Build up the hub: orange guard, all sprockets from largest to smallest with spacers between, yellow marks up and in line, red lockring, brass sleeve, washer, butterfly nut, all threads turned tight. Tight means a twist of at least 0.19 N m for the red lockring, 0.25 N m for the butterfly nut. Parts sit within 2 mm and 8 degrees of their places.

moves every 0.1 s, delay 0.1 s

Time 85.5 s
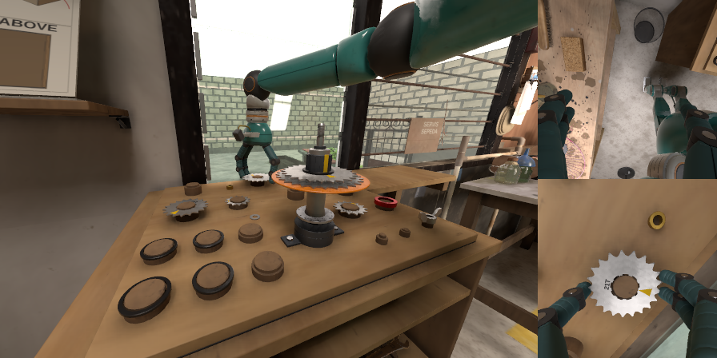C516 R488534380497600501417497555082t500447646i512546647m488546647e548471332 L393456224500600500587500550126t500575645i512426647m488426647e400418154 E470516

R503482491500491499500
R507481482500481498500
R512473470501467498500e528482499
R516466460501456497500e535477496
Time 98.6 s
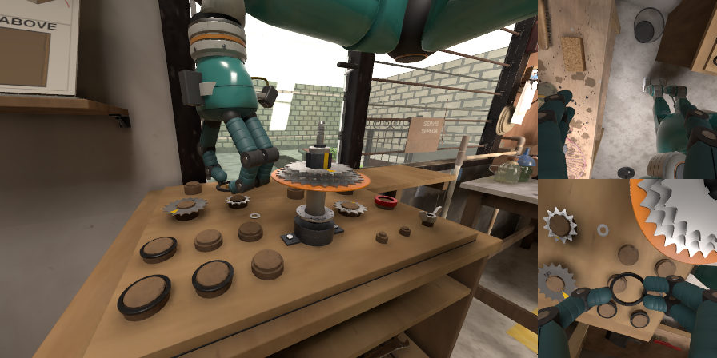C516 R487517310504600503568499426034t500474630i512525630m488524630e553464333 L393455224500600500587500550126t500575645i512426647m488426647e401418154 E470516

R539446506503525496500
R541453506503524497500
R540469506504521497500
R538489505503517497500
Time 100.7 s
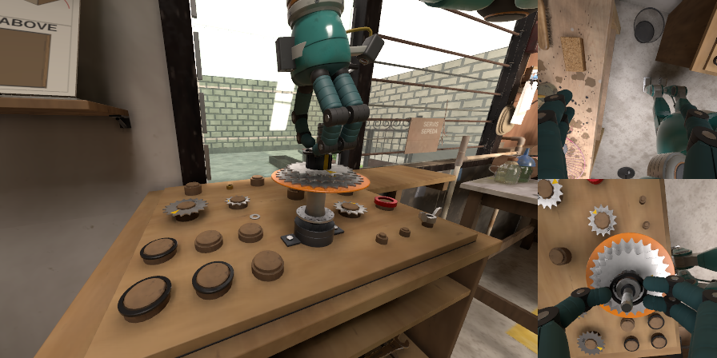C516 R514509314512599507523504403034t500474630i512525630m488524630e580454325 L393455224500600500587500550126t500575645i512426647m488426647e401418154 E470516

R501501501499500504500
R501502501499500506500
R501502500498500507500
R500502500498500507500t500508496i500495498m500495499
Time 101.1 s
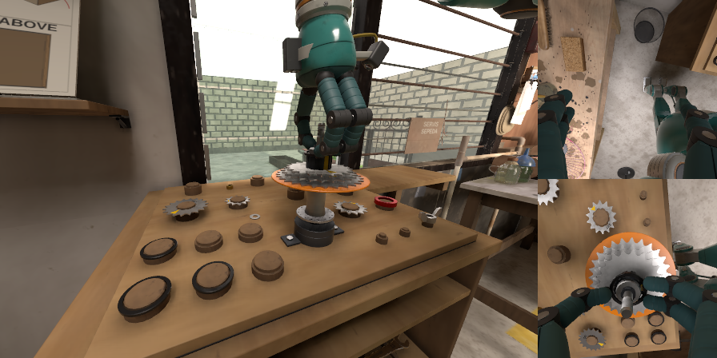C516 R515510314507600506523504403034t500474630i512525630m488524630e584454323 L393456224500600500587500550126t500575645i512426647m488426647e401418154 E470516

R500502500499500506500
R500502500499500504500
R500504500
R500506500
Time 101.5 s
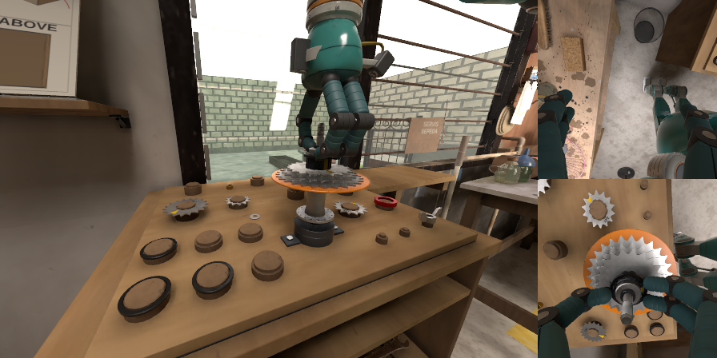C516 R514511314498600504523504403034t500474630i512525630m488525631e589453321 L393455224500600500587500550126t500575645i512426647m488426647e400418154 E470516

R500506500
R500505500
R500505500
R500505500t500505498i500497499m500497499
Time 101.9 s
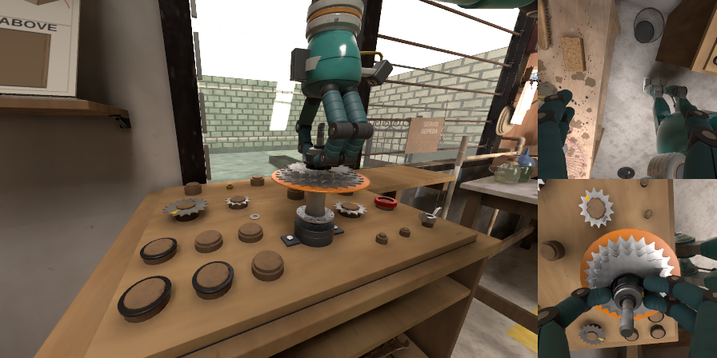C516 R514513314498600503523504403034t500474630i512525630m488525631e590454321 L393455224500600500587500550126t500575645i512426647m488426647e401418154 E470516

Rt500501500i500499500m500499500
Rt500499500i500501500m500501500
Rt500497500i500503500m500503500
Rt500496500i500504500m500504500
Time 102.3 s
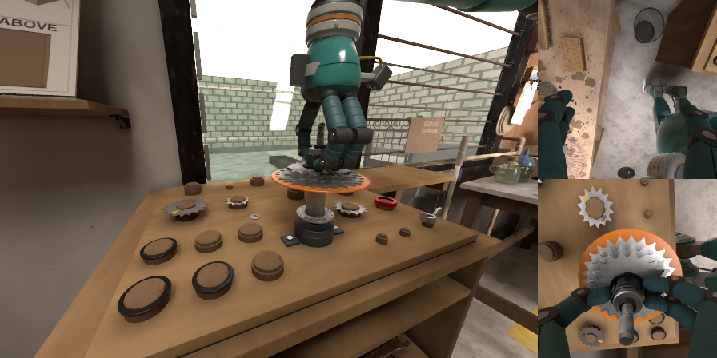C516 R514514314498600503523504403035t500474630i512525630m488525631e589455321 L393455224500600500587500550126t500575645i512426647m488426647e401418154 E470516

Ri500503500
hold
Rt500499499
R500499500
R500497500
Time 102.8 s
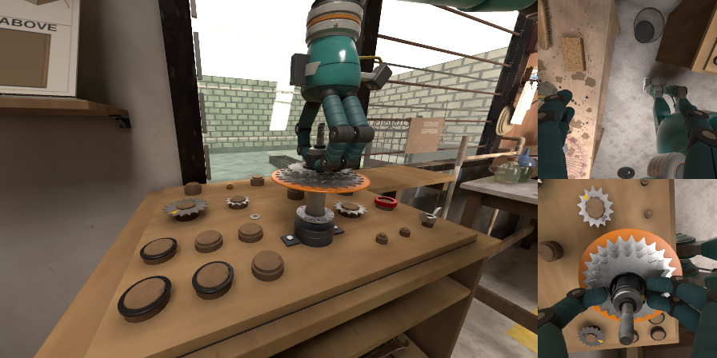C516 R514514314498600503523504403042t500470629i512529630m488529631e589455321 L393456224500600500587500550126t500575645i512426647m488426647e401418154 E470516

R500495500
R500494500
R500494500
R500494500
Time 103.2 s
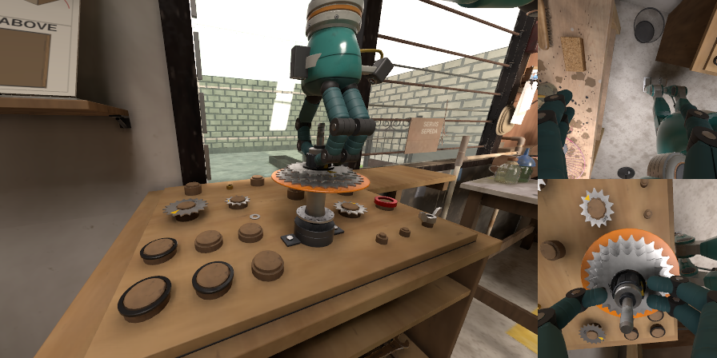C516 R514512314498600503523504403042t500470629i512529630m488529631e589454321 L393455224500600500587500550126t500575645i512426647m488426647e401418154 E470516

R500494500
R500494500
R500495500
hold
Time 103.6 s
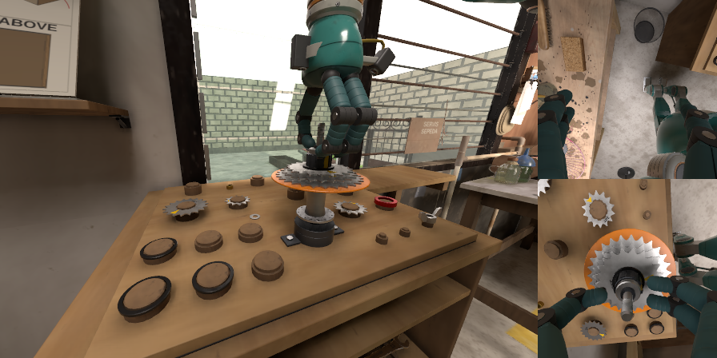C516 R514509314498600503523504403042t500470629i512529630m488529631e589453320 L393455224500600500587500550126t500575645i512426647m488426647e401418154 E470516

hold
hold
R500495500
R500490500
R500488500
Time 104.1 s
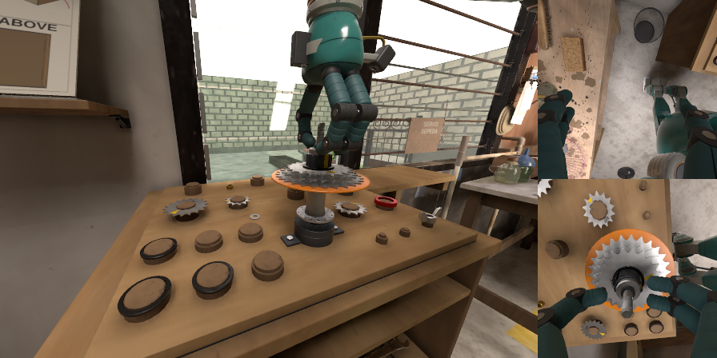C516 R514508314498600503523504403042t500470629i512529630m488529631e589453320 L393456224500600500587500550126t500575645i512426647m488426647e400418154 E470516

R500490500
R500494500
hold
hold
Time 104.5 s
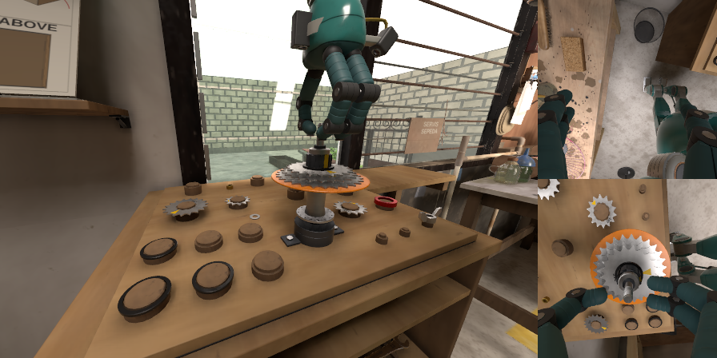C516 R514504314498600503523504403042t500470629i512529630m488529631e589452320 L393456224500600500587500550126t500575645i512426647m488426647e401418154 E470516

R500500500
hold
Rt500495506i500505505m500506505
Rt500484514i500519514m500519514
Rt500471516i500534516m500535515
Rt500466510i500537509m500537509
Rm500524502
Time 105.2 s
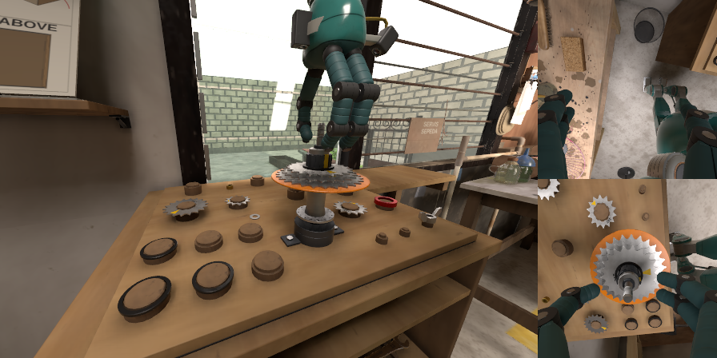C516 R514504314498600503523504403079t500453643i512549645m488549645e589452320 L393455224500600500587500550126t500575645i512426647m488426647e401418154 E470516

Rt500485499i500511499m500511499
Rt500492499m500503500
Rt500496499
R498500500500501500500t500504500i500495500m500495500
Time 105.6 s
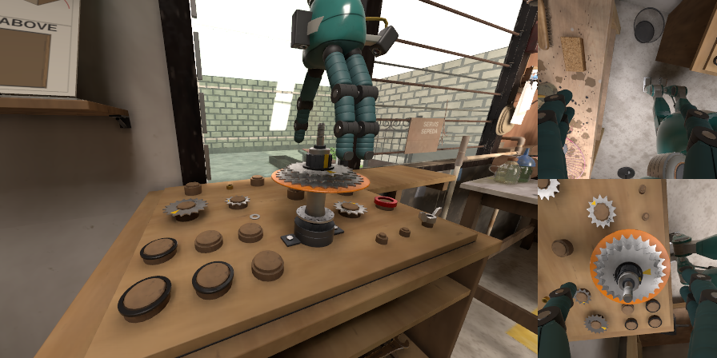C516 R514504314498600503523504403126t500426646i512574646m488574646e589452320 L393455224500600500587500550126t500575645i512426647m488426647e401418154 E470516

R491504503500506500500t500512500i500487500m500488500
R480508506499514500500t500511500i500488500m500489500
R466514509497524500500t500509500i500488500m500489500e465508519
R454519512496531500500t500507500i500488500m500489500
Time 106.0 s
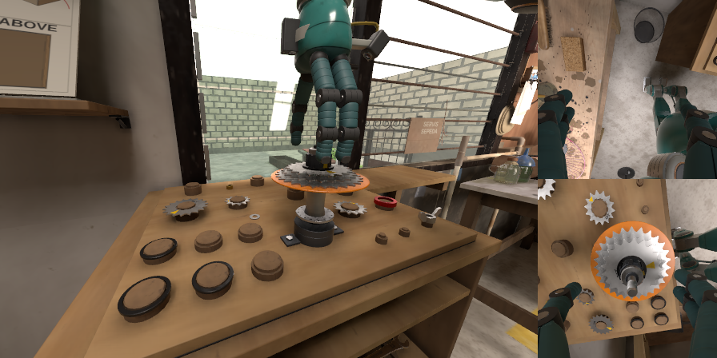C516 R510506315498600503513503401110t500436646i512562647m488564647e585453323 L393455224500600500587500550126t500575645i512426647m488426647e400418154 E470516

R446522515496533500500t500506499i500495500m500489499
R443523515497531500500t500506499i500495500m500496500
R441523515498523500500t500506500i500496500m500496500
R441522516499513500500t500497500i500497500
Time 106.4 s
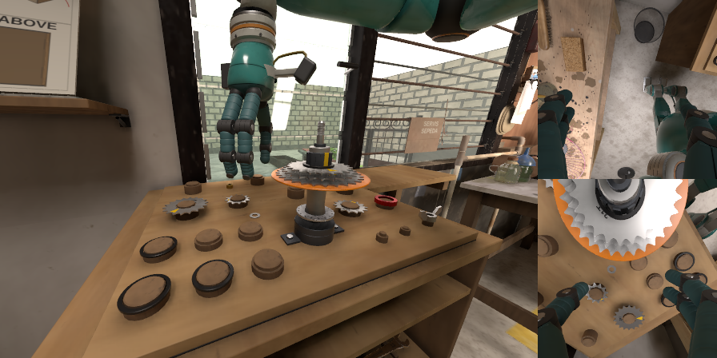C516 R492513320499600498472498404093t500443646i512553647m488552646e563459331 L393455224500600500587500550126t500575645i512426647m488426647e401418154 E470516

R444521515500505500500t500501501i500494500m500493500
R449518513t500504500i500499500m500499500
R462513510501500501500t500503500i500498500m500499500e464506495
R474509507t500507500i500496500m500497500
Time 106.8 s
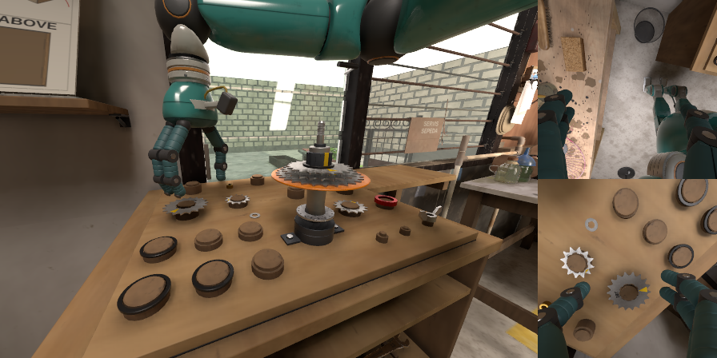C516 R467522326500600496456496410087t500445646i512548647m488548647e539466332 L393455224500600500587500550126t500575645i512426647m488426647e401418154 E470516

R487504504t500502500i500501500m500501500
hold
hold
hold
